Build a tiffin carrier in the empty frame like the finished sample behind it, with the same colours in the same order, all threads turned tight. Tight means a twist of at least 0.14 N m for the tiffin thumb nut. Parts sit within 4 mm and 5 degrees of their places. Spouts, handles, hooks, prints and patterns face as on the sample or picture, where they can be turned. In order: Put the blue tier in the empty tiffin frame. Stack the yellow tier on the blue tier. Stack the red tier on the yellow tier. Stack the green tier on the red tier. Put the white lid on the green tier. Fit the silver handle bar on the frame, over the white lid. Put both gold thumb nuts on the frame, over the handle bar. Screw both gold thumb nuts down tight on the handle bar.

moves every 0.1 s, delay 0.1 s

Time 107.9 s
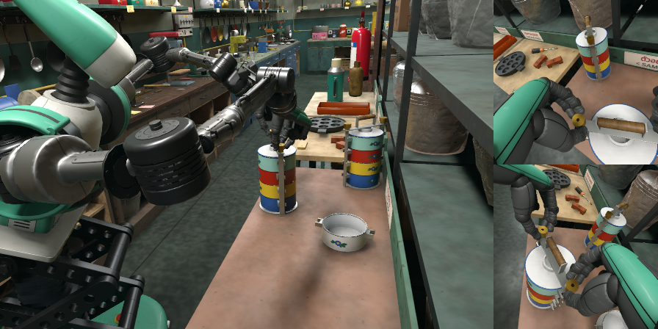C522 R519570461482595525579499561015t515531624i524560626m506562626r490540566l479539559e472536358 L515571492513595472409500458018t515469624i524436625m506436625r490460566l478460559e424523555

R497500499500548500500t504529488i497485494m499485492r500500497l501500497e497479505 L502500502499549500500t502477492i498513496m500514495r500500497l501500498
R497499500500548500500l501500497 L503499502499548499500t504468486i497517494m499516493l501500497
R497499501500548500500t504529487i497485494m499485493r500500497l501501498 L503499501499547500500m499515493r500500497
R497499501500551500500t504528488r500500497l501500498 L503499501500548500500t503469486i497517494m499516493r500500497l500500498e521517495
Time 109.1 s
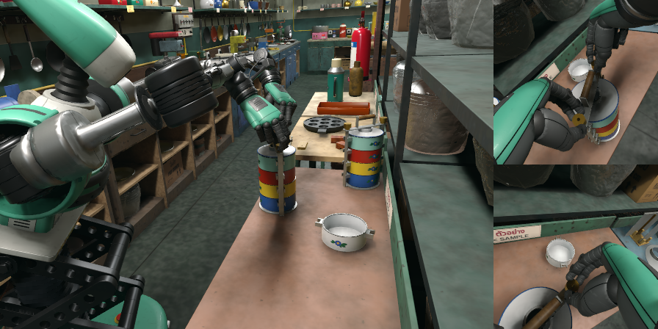C522 R518570462528595515548500412013t515532624i524558625m506560625r490541557l479541552e474524395 L516570492477595479435501576012t515467624i524439625m506440625r490459557l478459551e435535552

R499499500500500500500i498492497 Lt501481493i499510496
Rt502514495i498493497m500494497r500501499 Lt501483494i499509497m500508497
R499499500500499500500t501507498i499497499m500497499 Lt500492498i499504499m500504499
R499499500500497500500t500499500i500500501m500500501r500500501 Lt500501500i499500500m501500500
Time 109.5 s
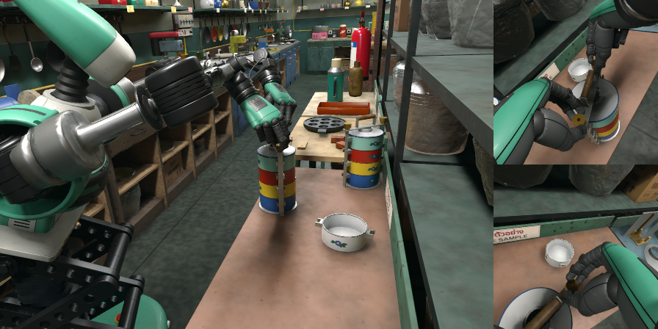C522 R518570462528595515548500412013t515531624i524559626m506560625r490542556l478542551e474524395 L516570492477595479435501576013t515467624i524439625m506440625r490459557l478459551e435535552

R500499500501487500500i500501500m500501500r500499501 L499499500501499500500t500501500i499499500m500499500
R501499499501473500500t500498500i500501500m500501500e501496470 L499500500500497500500t500501500i500498500m500498500
R502500498500458501500t500498500i500502499m500502499 L499500500500487500500t500501500i500498500m500498500e489501508
R502500497500446501500t500497500i500503500m500503500 L498500500500473500500t500503500i500497500m500496500
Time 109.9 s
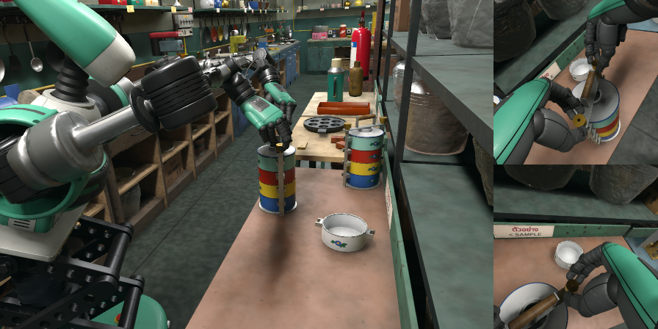C522 R518570462521595524575500433018t515529624i524561626m506562625r490541557l478542551e474522384 L516570492478595478430500571018t515470624i524437625m506437625r490459557l478459551e434535553

R502500498500444500500t500495500i500507500m500506500r500500503l501498502e498513439 L498499500500462500500t500505500i500496500m500495500r500500503l500501503
R502498498501448499500t500497500i500506500m500504500r500500504l501497503 L497498500500457499500t500504500r500501504
R502498499501453500500t500499500r500499503l500498505e495516461 L497498500500456499500t500502500l501503504
R503500499500455500500t500501500r500498504 L497499499500455500500r500501505l501501504
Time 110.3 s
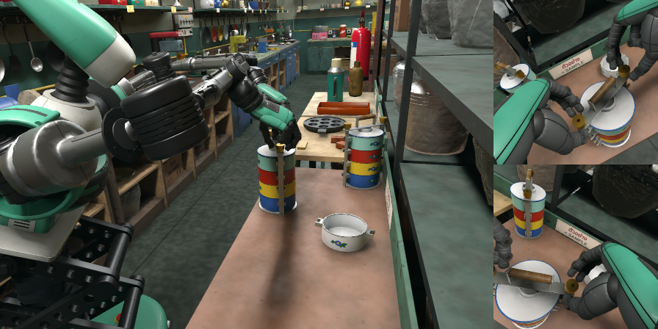C522 R518570462500595531600500501027t515525624i524567626m506567625r490541561l479539554e472528363 L515571492494595470403500522026t515474624i524433625m506433625r491460560l478460554e423530558

R503500500501455500500 L498499498500455500500l500501504
R503501500501455500500r500500502l501500502 L498500498500453500500r499500504
R504500501501454500500r500500502 L498499498500449500500l500500502
R504500501501454500500i500499500l500500502 L498499498500445500500r500500502
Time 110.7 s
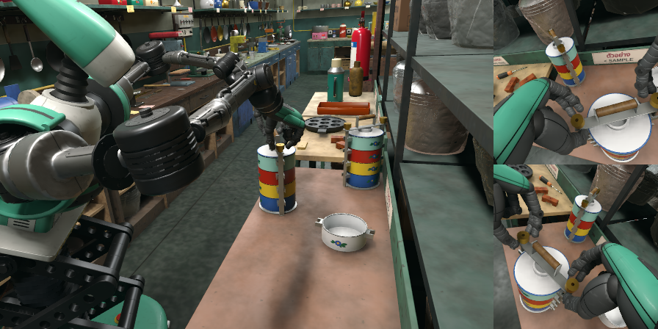C522 R519570461482595525580499560027t515526624i524568626m506567625r490540564l479539557e472537358 L515571492513595471409500458026t515474624i524433625m506433625r490460565l478461558e423520554

R502500501501463500500r500500502l500500502 L498499498500444500500e534473462
R501500501501475500500e506509513 L499499498500446500500e540486460
R500499501500487500500r500501501 L499500498501458500500e536501470
L499500498501473501500
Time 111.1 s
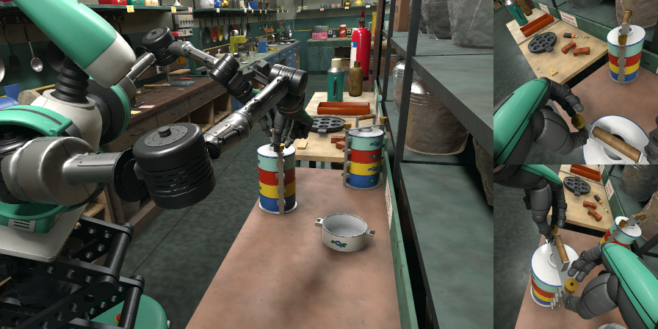C522 R519570461474595517552499586026t515526624i524567626m506567625r490540566l479539559e475542363 L515571491529595486458500409026t515474624i524433625m506433625r490460566l479461559e436514540

R499499500 L499500499500486501500
L499499499
hold
hold
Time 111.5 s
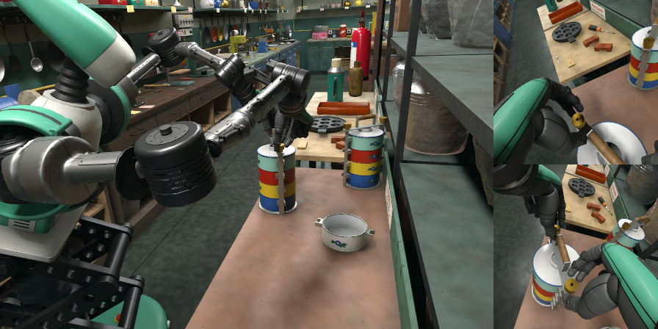C522 R519570461474595517551499586026t515526624i524567626m506567625r490540566l479539559e475542363 L515571491530595490469500405026t515474624i524433625m506433625r490460566l479461559e439514537

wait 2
R499500500t500504500i500494500m500496500 L499500501500502500500t500496500i500505500m500505500
R499500501t500505500m500495500 L499500501500506500500t500495500
R499500501500502500500i500493500 L499500502500518500500i500506500m500505500
R499499501500506500500t500504500m500495500 L500499502500531500500t500496500i500505500m500501500e478512528
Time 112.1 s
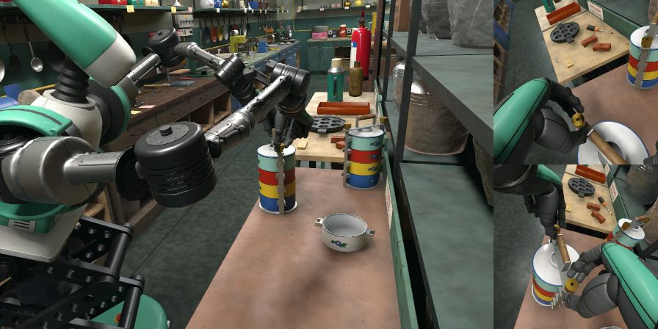C522 R519570462474595517551499586018t515529624i524562626m506563625r490540566l479539559e475542363 L515571492529595488464500407019t515470624i524437626m506436626r490460566l479461559e437515540

R498499499500517500500t500506499i499496499m500498499 L500500503500546501500t500496500i500501499
R498500499500530500500t502519493i498490496m500493496r500500498l500500498 L501500502500556501500t501496499i499504499m500504499
R497499498500540500500t504530487i497485493m500488493r500500497l501500497 L501499502500557500500t502483494i498510496m500511495r500499498l500500499
R497499499500546500500m500487494e492471495 L501500502500553499500t503472488i497516495m499516493r500500497l501500497
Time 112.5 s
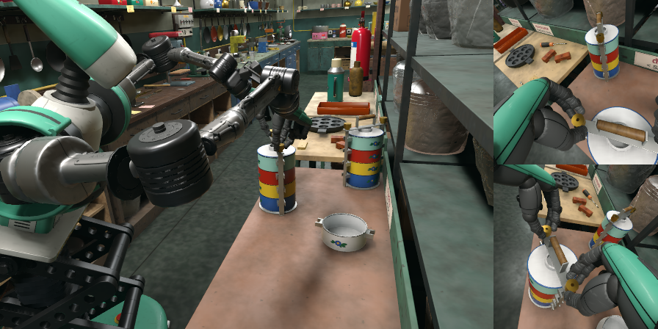C522 R518570462480595524574499567014t514532624i524560625m506561624r490540565l479539558e473537358 L515571492515595474414499449015t515468624i524438625m506437626r490460566l479461559e424523555

R497499499500548500500t505531486i497483493m499484493r500500497l501501497e497477505 L502500502499549499500t504469486i497517494m499517492e489524515
R497499499500548500500r500500497e502485516 L502499503499547500500t503469486i498517494m499517492r500500497
R497499500500548500500t505530487l500500498 L503500503499547500500t503470487i498516494m500516493r500500497l501500498
R497499501500551500500t505528488i496485494m499485493r500500497l500500498 L503500502499549500500t502472488i498515494m500515493l500500498
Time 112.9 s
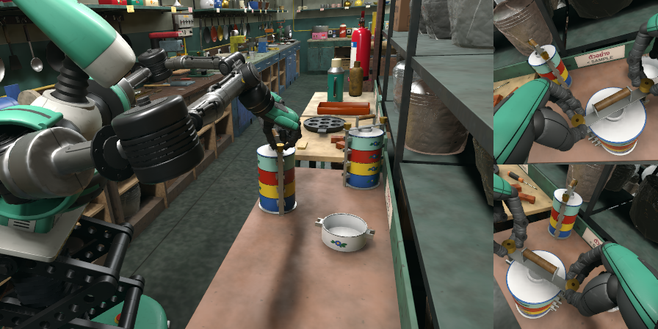C522 R518570462498595532600499508012t515533623i525559625m506561625r490540561l479540555e473530363 L515571492495595470401500515012t516466624i524441625m506439625r490460562l479461556e423531558

R497499501500556500500t504526489m500487494l500500498e505481553 L503499501499550500500t501475489i497512495m499513494r500500497l500500498
R497499501500558500500t504523491i497487495m500489495r500501497l500501498e502481561 L502499500499543500500t501479492i497510496m498511495l500500498
R498498501500557500500t503522492i498488496m500490496l500501498 L501499499499530500500t500482494i497509497m499510496r500500497l500499498
R498498501500546500500t503522492e498495553 L500499500500516500500t500484495i498509497r499499497l500499498
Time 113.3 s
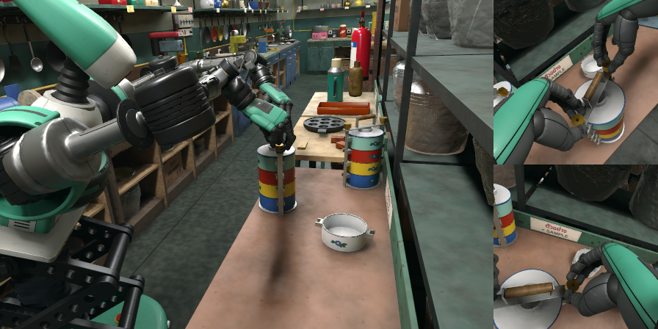C522 R517571462520595525577500436013t515532624i524559625m506560624r491541558l479540552e474524386 L516570493479595478429501570012t516466624i524440625m506438625r491460559l479461553e433535553

R498499501500530500500t503521492r499501499l500501499 Lt500485495m500510496
R498498500500516500500t503520493i498489496m500491496e497496519 Ll500499499
Rt502513496i498493498m500494498r499501499l500501499 L499499499500500501500i498508497m499509496r500498499
Rr500501499 Li498509497m499510496l500499499
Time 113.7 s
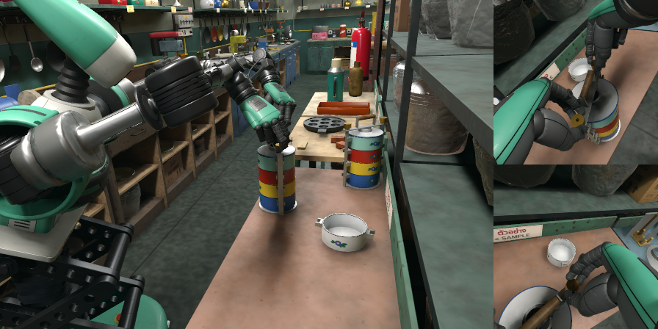C522 R517570462528595515547501412013t515532624i524559625m506560625r490541557l478541551e473523395 L516570493478595480435501576013t515467624i524440625m506438625r490459557l478459552e435535552

Lt501483494
Rt502513497i499493498m500495498 Lt501486495i499508497m500509496
R500499499500499500500t501506499i500497499m500497499 Lt501493498i499504499m500504498
R500499499500497500500t500501500i500501500m500501500 Lt500501500i499500500m501500500
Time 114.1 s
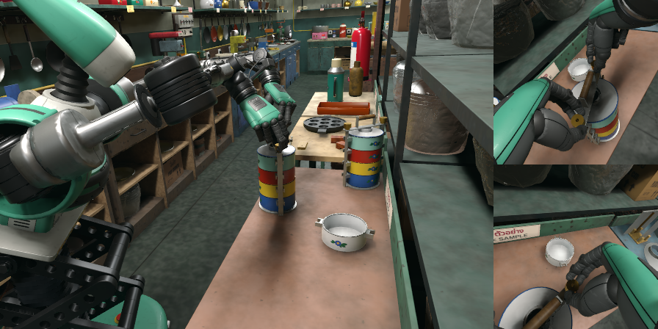C522 R517570462528595515547501412014t515531624i524559626m506561625r490542556l478542551e473523395 L516570493477595480435501576013t515467624i524441625m506438625r490458556l478459551e435535552

R500499498500487500500t500500499 L499499500500499500500i500499500m500499500
R501499498500473500500t500499499i500502500m500502500e501495470 L499500500500497500500t500501500i500498500m500498500
R502499497500458500500t500499500i500502500m500503500 L499500500500487500500t500502500i500498500m499498500
R502500497500446500500t500498500i500504500m500504500 L498500501500473500500t500503500i500497500m500497500
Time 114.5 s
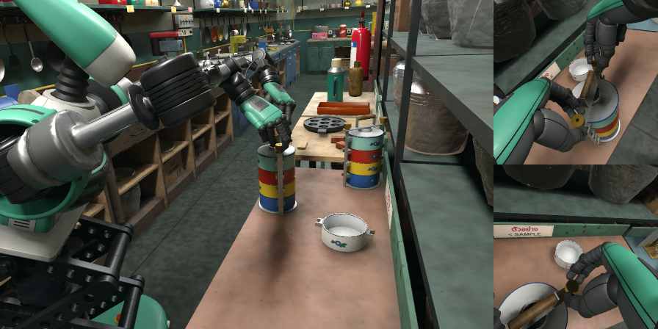C522 R518571462521595523574500432019t515528624i524561626m506563625r490542556l478542551e473522384 L515571493478595478430500571018t515469624i524438626m506435626r490458556l478459551e433535553

R502499498500443500500t500496500i500507500m500504500r500499502l500500503e498510438 L498497501500462500500t500505500i500495500m500496500r500501502l500501504
R501499498500447500500i500505500r500498506l500499503 L497498500500457500500t500503500m500498500r500502506l500501503
R501498499500452500500t500498500r500500505l501498506 L497498499500456500500r500502506l501502506
R502501500501454500500t500501500m501501500r500499503l500499503 L497501499499455500500r500501502l500500503e486486502
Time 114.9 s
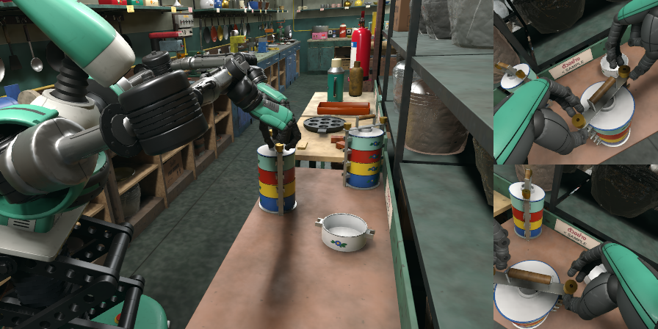C522 R518570461500595530600500500027t515525624i524567626m506567625r490541561l478541554e472527363 L515570493493595470403500523025t514473624i524433626m506432626r490460561l478460555e423529558

R503500501501454500500r500500502e498520477 L498500498499455500500r500500502l500500503
R503500501501454500500r500500502l500500502 L498499498500453500500r500500502l500500502
R503498501501454500500r500500502 L498497498501449500500r500501503
R503499501501454500500r500500502 L498498498501445500500r500500502
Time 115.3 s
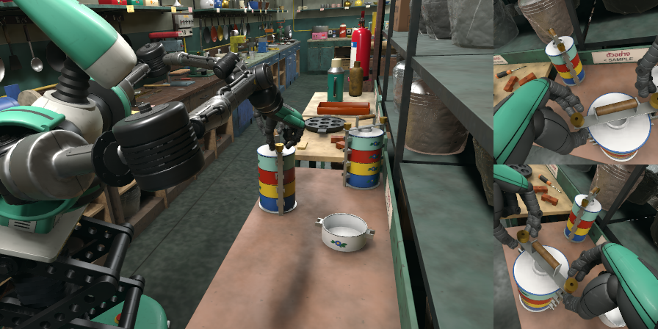C522 R518570462482595524581500559026t515526624i524567626m507567625r490541563l478540557e472536358 L515571492512595471409499458026t514473624i524433626m506432626r490460564l478460558e423521555

R502500501502463500500r500500502l500500501 L499499497501444500500r500500502l501500501e534471463
R501500502502475500500r500500502 L499499498500446500500e540485461
R500499501501487499500 L499500498500458500500e536500470
Rl501499501 L498501498501473500500
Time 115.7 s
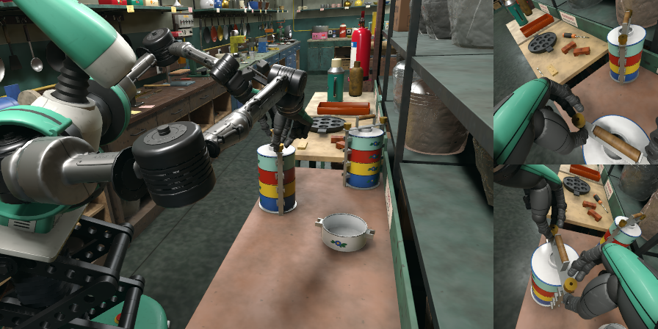C522 R519570462474595517552498585026t515526624i524567626m507567625r490541565l478540558e475542363 L515571492529595486458499409026t514473624i524433626m506433626r490460566l479460559e436515541

L499500499501486501500
hold
Rl500500501
hold
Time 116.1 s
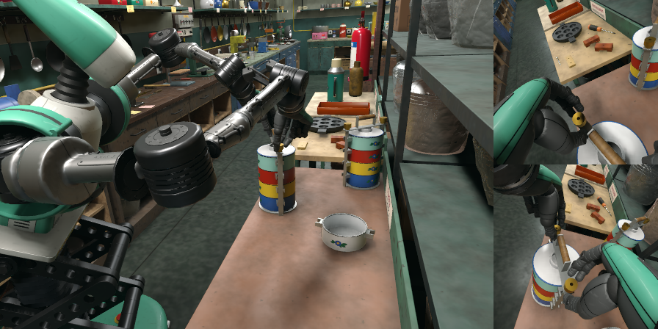C522 R519570462474595517551498586026t515526624i524567626m507567625r490541566l479539560e475542363 L515571492530595490469500405026t514473624i524433626m506433626r490460566l479460559e439515538

Rt500501500i500496499m500499500 Lt501499500i500503499m500503499
R499500500t500505500i500493499m500495500 L500499500500502500500t501496501i500506500m500506500
R499500501i500494500 L501499501500504500500t500496500
R499500501499501500500t500504500i500498500m500495500 L501499502500515500500t500495500i500499500m500502500e490508516
R499500501500504500500i499499500m500499500 L500500502500528500500t500498499i499502499m500501499
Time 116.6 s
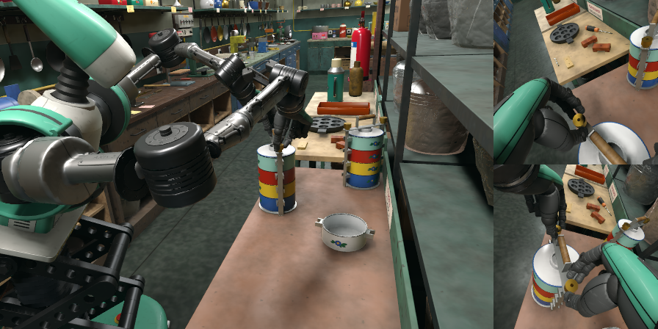C522 R519570462475595517552499586018t515529624i524562626m507562625r490541566l478539560e475542363 L515571492528595488461500408017t515470624i524437626m506437626r490460566l479460559e438516540

R498499500500515500500t502515495i498493497m499494497r500500498l500500498 L500500503499544500500t501489497i499507498m500506497r500500499l500500499
R498499499500528500500t503524491i498489496m499490495r500500497l501500497e492483484 L501500503499555500500t502481493i498512497m500510496r500500497l500500497
R497499499500538500500t503525490i498488495m499490495 L501499503500557500500t502479492i498512496m500511495
R497499500500544500500t504526489i498486495m500490495r500500497l501501497 L502499502500553499500t502476491i498513496m500511496r500500497
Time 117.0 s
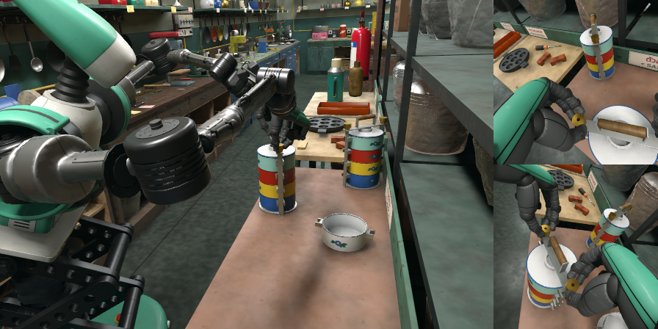C522 R518570462481595524577499564012t514533623i524560625m506560624r490540563l479539557e472536358 L515571493514595473411499453012t516466623i524439625m506439624r490460563l479460557e425524555

R497499500500548501500t505529487i497484494m500487494r500500497 L502499502499550500500t503473488i498515494m500513494r500500497l501499498e487524515
R497499500500548500500t505529487l500500498e501483515 L503500502499548500500t503472487m499514494l501499498
R497498501500548500500m499487494r500500497l500500498 L503500501499548499500t502479492i498511496m499510496r500500497l500499498
R496498501500550500500l500500498 L503500501500548499500t502479492l500500498
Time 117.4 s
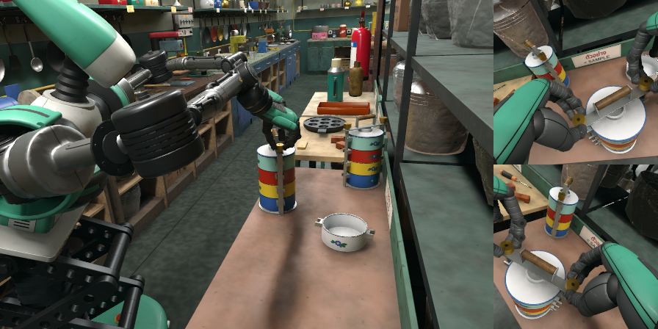C522 R518571462499595532600500503012t514534623i523561625m507560624r490540560l479540555e472529362 L515571493493595470402499520011t515466623i525440625m505440624r490460560l479459554e423532559

R497498501500553500500 L502500500500550500500t503476490i497512496m500511495r500499497l500500498
R497498502499556500500t505527489m499488495r500501498l500501498e502480559 L502500499500547500500t503474489i497513495m500512494l500500498e534513483
R497498502499558500500 L501499499499535500500t502476490m500511495l500499498
R496498502499552500500t505526489i498485494m500489495l500501498e496492562 L500499500499520500500t502477490i497513495r499499499
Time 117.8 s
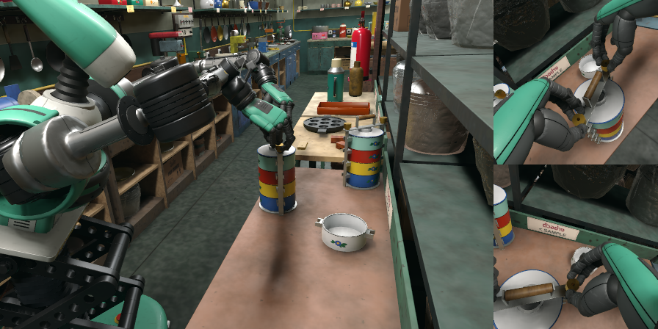C522 R518571462521595524574500433012t514533623i523560625m505559624r490541558l478541552e474523384 L516570493478595478431500572011t516466623i524439625m505440624r490459557l479459552e434536553

R496498502500537500500t504525489i498486494m501490495r499501499 L499499500500509500500
R498498501500521500500t504524490i498486495m500491496 Lt501482494i498510497m500508497r500499499
Rt503523491i498487495r499501499 Lt501484494i498509497m501507497r500499499
Rr500501499
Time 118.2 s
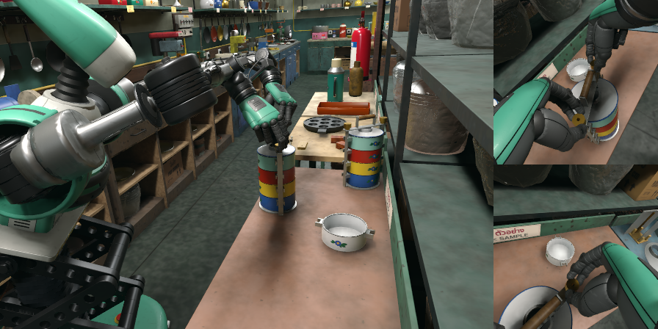C522 R517571463528595515546501411012t514533623i523560625m505560624r490542557l478541551e473523396 L516570493476595480437501578012t516466624i524439625m506440624r490458556l478458551e436536551

Lr500499499
hold
Lt501481493i498511496m499509496
Lt501480493
R498497499
Li498511496
hold
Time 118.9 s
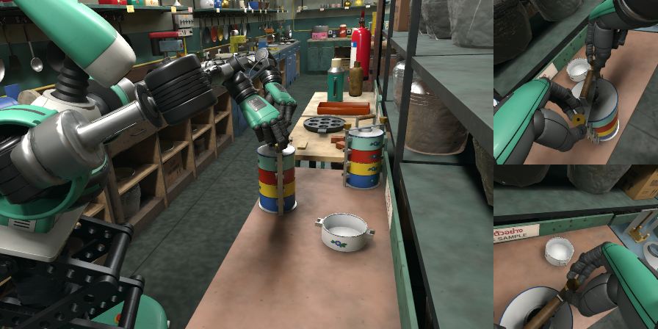C522 R517571463528595515546501411012t514533623i524560625m505560624r490543556l478541551e473523396 L516570493476595480437500578012t515466624i523439625m505440624r490457556l478458551e436536551

hold
R499497499500499500500t502515495i498492497m501494497 Lt501488496i499507498m500506498
R500497499500495500500t500503500i500499500m500499500 Lt500498500i500501500m500501500
R500497498500482500500t500499500i500501500m500501500 L499499500500498500500t500501500i500499500m500499500
R501498497500467500500t500499500i500501500m499502500 L499500500500494500500t500501500i500498500m500498500
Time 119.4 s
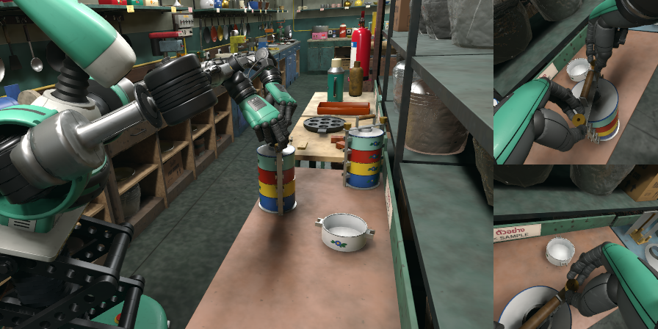C522 R517570463526595518555501416015t514531624i524562625m505560625r490543556l478541551e473522393 L516570493476595480436500577015t515468624i524438626m505439625r490457556l478458551e436536552

R501498497500452500500t500499499i500502499m500502499 L498500500501481500500t500501500i500498500m500498500
R502499498500444500500t500498500i500502500m500503500e499505437 L498500500501468500500t500502500i500498500m500498500
R502500498500444500500t500497499i500504500m500504500 L497499500500459499500t500504500i499497500m500496500
R501500498500449500500i500503500m500502500 L497498500500455499500t500503500m500498500
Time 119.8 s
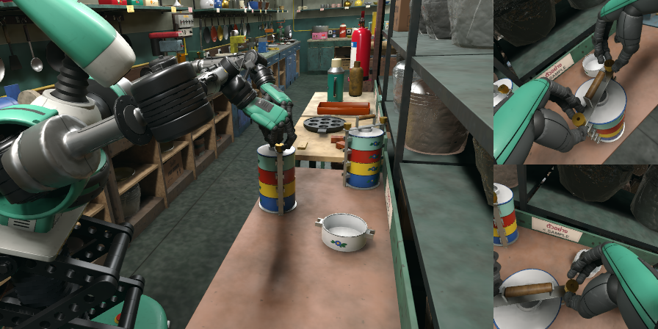C522 R517570462509595530596500472020t514529624i524564625m505564624r490543556l478541551e473524370 L516571493485595473412500547020t515470624i524435626m505436625r490457556l478458551e427533557

R502501499501452500500t500498500i500502500m500502500r500499502l500499501e496519462 L497499499500454500500t500502500i500498500r500501502l500501501
R503500500501453500500t501499501i500501500m501502501r500499504l500499503 L498498499499454500500t500501500m500499500r500501504l500501503
R503500500501454500500t501499501r500497505l501497504 L498499499500454500500t500502500m501499500r500502507l500501503
R502499501501455500500r500499506l501499505 L498498498500452499500r500501506l501501506
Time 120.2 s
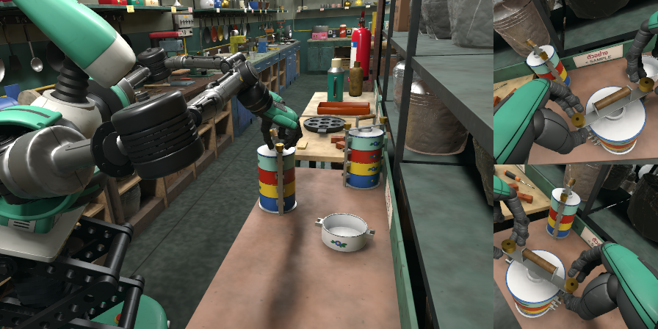C522 R518570462489595529593499537025t515527624i524566625m506566625r490541560l478540554e472532358 L515571493504595469401499486024t515472624i524433626m506434625r490459560l478460554e421526558

R502500502501455500500i500501500r500500504 L497499497500448500500
R503500502501458500500m500501500r500501503l500500503 L498499498500446500500r500500502e529473470
R502500501501469500500r500500502 L499499498501445500500r500500502l500500502
R500500501501481500500r500500502l500500502 L499499498501450500500e537484462
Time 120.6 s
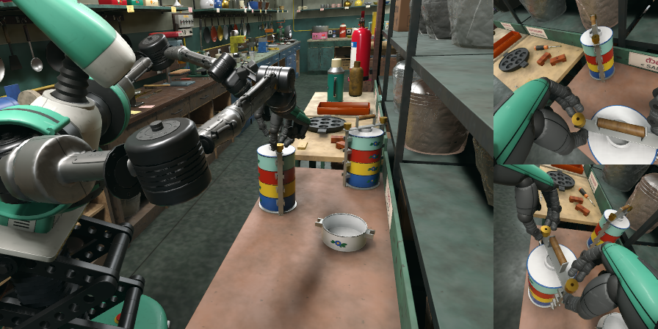C522 R518570462476595519560499580026t515526624i524567625m506567625r490541564l479539558e474541361 L515571492524595479436499423025t515474624i524433626m506433625r490460564l479460558e430516547

R499500500500491500500 L499499498501464500500r500500502
Rr500500501 L499500498500479501500m500499501l500501501e520503483
L500500499500490501500
hold
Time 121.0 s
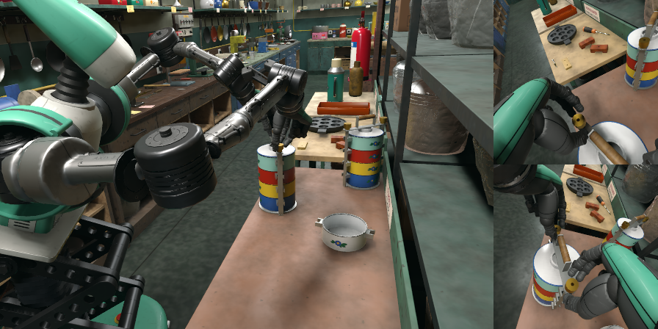C522 R518570462474595517553499585026t515526624i524567625m506567625r490541566l478539559e475542362 L515571492530595489467500406026t515474624i524433626m506432626r490460566l479461560e439515539

hold
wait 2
R500500500
R500501500
L499499500
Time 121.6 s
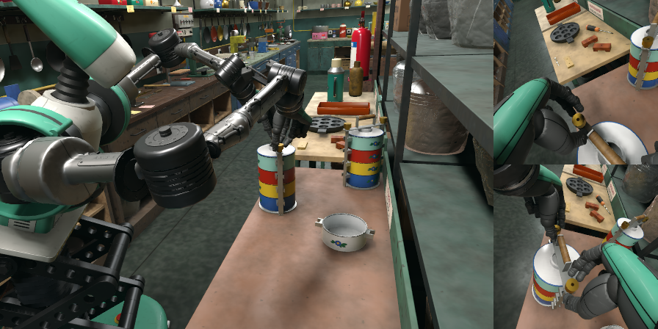C522 R518570462474595517553499585026t515526624i524567625m506567625r490541566l478539559e475542362 L515571492529595489468500405026t515474624i524433626m506432626r490460566l479461560e439515538

R500500500
hold
hold
Rt500503500i500497500m500497500 L500500500500502500500t500497501i500505500m500505500
R500499501t500505500i500496500m500496500 L500500501500506500500t500496501i500506500m500506500
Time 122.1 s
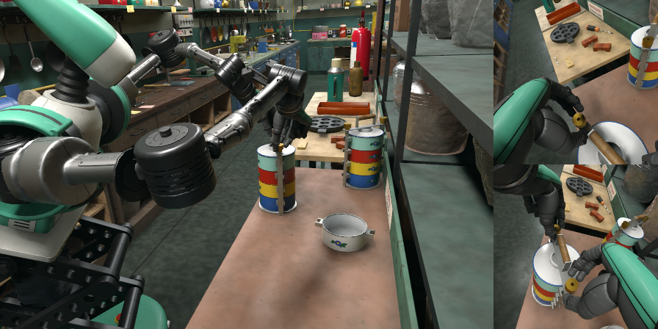C522 R518570462474595517553499585025t515527624i524567625m506567625r490541566l478539559e475542362 L515571492529595489467500406025t515473624i524434626m506433626r490460566l479461560e439515539

R500499501500502499500m500496500 L500499501500518500500t500496500i500506499m500506499
R499499500500506499500t500504500i500496500m500496500e498494495 L500499502500531500500t500494499i500504499m500501499
R498499499500517500500t500499500i500496500m500496500 L501500502500546500500m500503498l500500499
R498499499500530500500i500496500m500496500 L501500502500556500500t502485495i499508498m499508497r500500498l500499498
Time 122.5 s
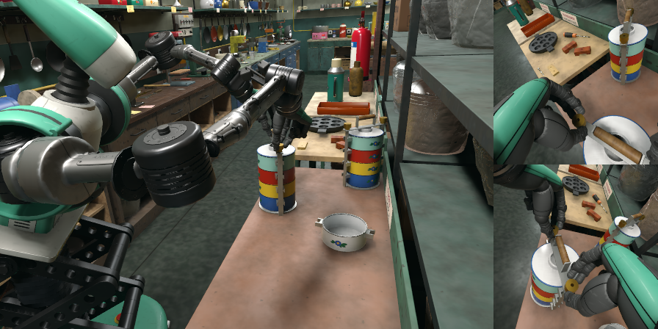C522 R518570462477595520562499579017t515530624i524562625m506562625r490541566l478539559e474540360 L515571492522595479433499426016t515468624i524439625m506437625r490460566l479461560e431519548

R497500499500540500500t501507498i499499499m500498499 L501499502500557500500t503473489i497514495m499515494r500500497l501500497e468530533
R497500499500546500500t502521493i498493497m500492496r500500498l501500498 L501499503499553500500t504468485i497517493m499517492l501499497
R497500499500548500500t504532487i498487495m500487493r500500497e498482506 L503499503499549500500r500500497
R497499499500548500500t504532486i498485494m499485492l501500497 L503499502499548499500m499517492r500500497l501500498
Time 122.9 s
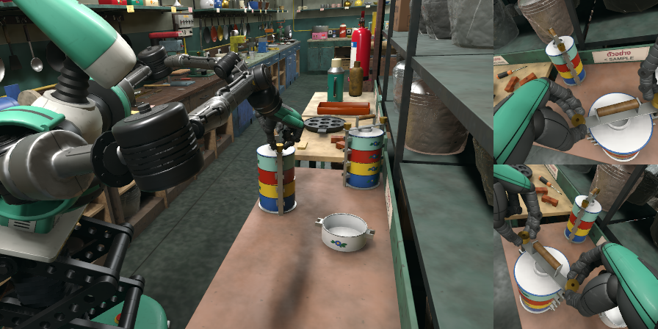C522 R518570462492595530595499530013t515533623i523561625m506561625r490541564l479539558e472532359 L515571493501595470400499493012t516466624i524441625m506439625r490460563l479460556e422528558

R497498500501548500500i497484494r500500497 L503499502499547499500t503470486i497515494m499516493l500500498
R497499501501551500500m499484493r500500497l500500498 L503499502499548500500t502472487m500515493r500500497l500500498e520516494
R497499501500556500500l500500498e504478554 L503499501500550500500t502474489i497514495m500514494l500500498
R498498501500558501500m501486493r500500497l500501498e500479563 L502499500499543500500t501476490i497513495m500513494r499500497l500499498e534512483
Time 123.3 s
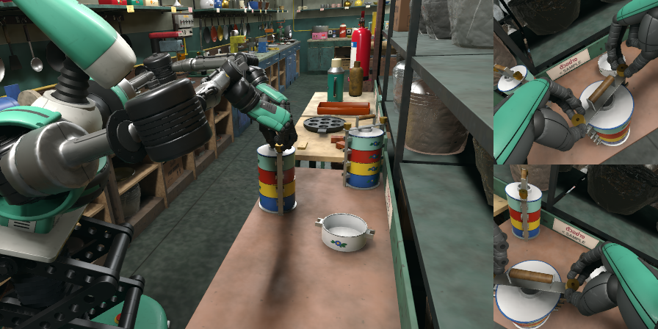C522 R517571462513595529592500460011t516534624i523561625m505559624r490540561l479539555e474526374 L516571493483595475417500556012t516466624i524440625m507438625r491460560l479460554e429534556

R498498502500557500500t502529487m500488494l500501498 L501499499499530500500t501477491m499513495l500499498
R497499501500546500500t501527488i498485494r500501497l500501498 L499499499499516501500t501479492i497512496m500512495r500499498
R497498501499530500500t501526490i499487495m500489495l500501498e496499536 Lt500480492i498512496l500499499
R499498499500516500500t501525490r500501498l500501498 Lt500480493i498511496l500499499
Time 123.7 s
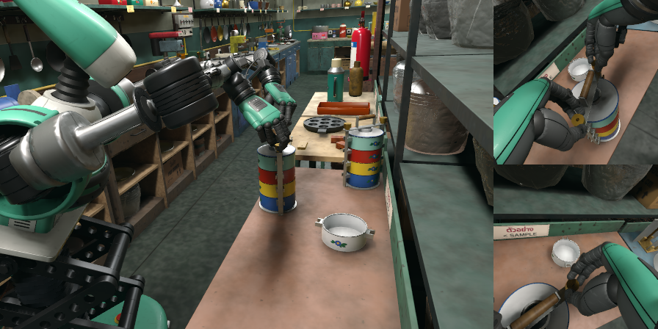C522 R517571463527595516550500413012t515533624i523560625m505559624r490541558l479541552e473523395 L516571493477595480437501578012t516466624i524440625m507438625r490459557l478459552e436536552

R499498499t501524490m501490495 Lt500481493m499511495r499499499
Rt501523491i498489496r499501499l500501499 Lt501484495i498509497m499510496
Rt501522492i497490497m499491496 L500499500t501483494r499499499
Rt501520493i497491497m499491496 Lt501481493i498510496m499511495
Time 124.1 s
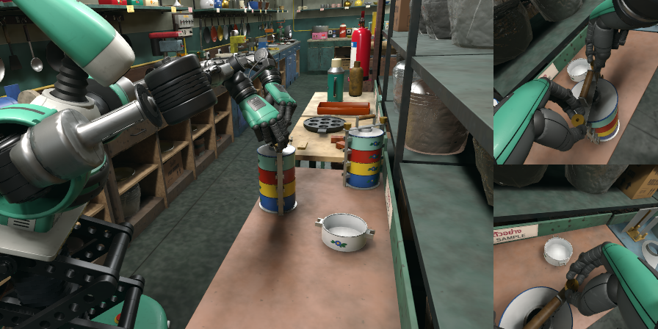C522 R517571463528595514544500410012t515533624i524560625m506560625r490542556l478542551e473523397 L516570493477595480437501577013t515467624i524440625m506438625r490458556l478458551e436535551

Rt501510497i499495498m500496498 Lt501491497i499505498m500505498
Rt501500500i501500500m501500500r501500500 Lt500501500i500500499m501500500
R500499499500499500500t500499500i501501500m501501500 Li500499500m500499500
R500499499500498500500t500499500i500502500m500502500e498496499 Lt500502500i500499500m500499500e500500500
